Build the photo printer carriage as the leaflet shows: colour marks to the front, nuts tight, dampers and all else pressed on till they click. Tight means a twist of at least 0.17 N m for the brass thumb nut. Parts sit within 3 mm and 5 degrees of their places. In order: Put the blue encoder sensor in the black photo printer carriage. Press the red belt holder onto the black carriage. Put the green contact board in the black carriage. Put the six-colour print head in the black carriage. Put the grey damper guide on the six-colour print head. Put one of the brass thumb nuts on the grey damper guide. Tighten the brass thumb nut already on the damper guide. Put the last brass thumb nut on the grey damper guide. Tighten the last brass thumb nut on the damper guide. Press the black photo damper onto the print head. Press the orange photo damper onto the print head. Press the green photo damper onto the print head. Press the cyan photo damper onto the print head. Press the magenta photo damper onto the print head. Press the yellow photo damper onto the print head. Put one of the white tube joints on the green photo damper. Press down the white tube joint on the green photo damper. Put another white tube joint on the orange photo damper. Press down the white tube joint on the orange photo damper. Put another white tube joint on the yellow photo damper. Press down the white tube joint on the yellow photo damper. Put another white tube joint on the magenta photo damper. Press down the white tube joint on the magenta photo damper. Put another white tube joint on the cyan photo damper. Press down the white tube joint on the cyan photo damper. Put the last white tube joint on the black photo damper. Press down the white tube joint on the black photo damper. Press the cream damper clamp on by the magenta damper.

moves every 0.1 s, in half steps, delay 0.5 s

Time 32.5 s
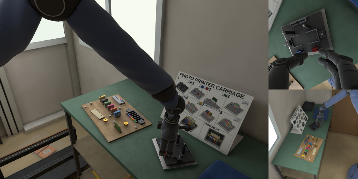C528 R534663422496597522485521403031t500472677i515526678m485526678e456502368

R496516496518504493500
R496520496514504492500
R496522498508504494500
R498522502
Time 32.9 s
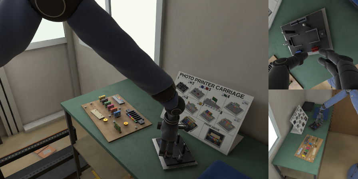C528 R534662422495597522485521403031t500472677i515526678m485526678e456502368

R498516502
R498506502
hold
hold
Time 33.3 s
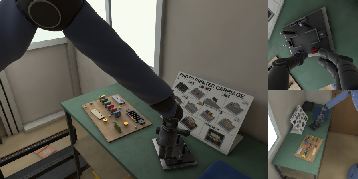C528 R534667422500595531484531406031t500472677i515526678m485526678e457505359

Ri500501501
hold
Rt500506500i500496501m500495500
hold
Rt500506500i500495500m500495500
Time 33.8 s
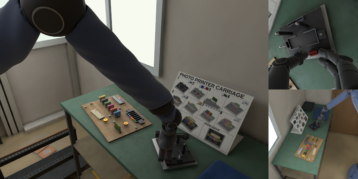C528 R534670422501595532483531407031t500472677i515525678m485526678e459508358

Rt500505500i500499500m500495500
Rt500501500i500499500m500499500
Rt500504498i500495498m500498499
hold
Rt500505498i500493498m500497499
Ri500493498
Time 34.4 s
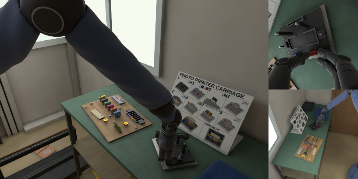C528 R534670422501595532483531407022t500478677i515522679m485522678e458508358

Rt500504499i500492498m500497499
Rt500505499i500491498
R498490502494500500500m500498499
R498478504480500501500t500506498i500490497m500498500
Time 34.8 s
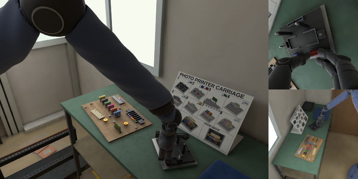C528 R534670422501595532483531407017t500481676i515522678m485519677e458508358

R498472508464502503500t500507497i500489496m500497499e499478604
R498474512448502503500t500508497i500489496e506494628
R498488512450502503500t500509497i500488496m500497499e514514628
R496508510466502503500e515524604
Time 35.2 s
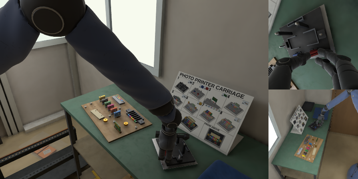C528 R534670422501595532483531407015t500482676i515522678m485516676e458508358

R496516504484502502500t500510497i500487496m500497500e512524568
Rt500511496i500486496e509516536
Rt500509496i500488496m500499500
Rt500506497i500489496m500501500
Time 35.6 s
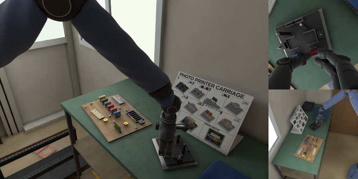C528 R534665423500600508482508402012t500482676i515521678m485513676e457502376

Rt500504499i500490497m500503501
R498500502500500496500t500502499i500492497m500505501
R498500504500500492500t500503499
R496498504500502488500i500492498m500502501
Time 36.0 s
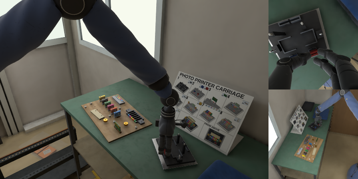C528 R534668424498600492481492402010t500483676i515522679m485511675e458504389

R496498504502502486500t500506498i500491498
R496502502502500490500m500499500
R496504500500500496500
R498506500t500505498i500492497
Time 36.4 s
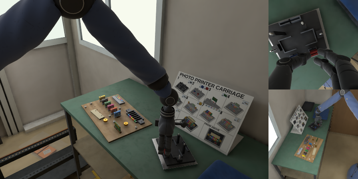C528 R534668424499600492481492402013t500482676i515521679m485513676e458504390

R498506500m500501500
R498504500t500504498
R496504500t500504499
Rt500505499i500490497m500499500
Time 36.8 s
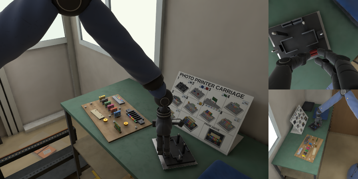C528 R534668424507600493479495402014t500482676i515521679m485515677e457502388

Rt500509498i500487496m500496499
Rt500509497m500495499
Rt500508497i500488496m500497499
Rt500506498i500489496m500500499
